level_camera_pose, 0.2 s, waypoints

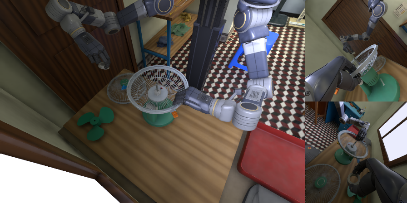R -258 407 511, 0 100 0, 78 0 -62, 33, tips 15 22 124, 24 67 125, 6 72 126, -10 43 56, -22 41 51. L 77 486 337, -54 78 31, 62 62 -48, 0, tips 16 -37 124, 21 -49 124, 5 -50 124, -13 -53 122, -27 -64 109. Base. Camera 686, -6 82 57, 100 8 0
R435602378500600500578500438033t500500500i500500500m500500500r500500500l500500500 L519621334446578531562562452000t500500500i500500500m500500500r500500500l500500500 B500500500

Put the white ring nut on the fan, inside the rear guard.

R437602377501600502578500437018t500515497i500498499m500487496r500499500l501499501 L519621334446578532562563453000t499470485i498516492m500501500r501503498l500502500
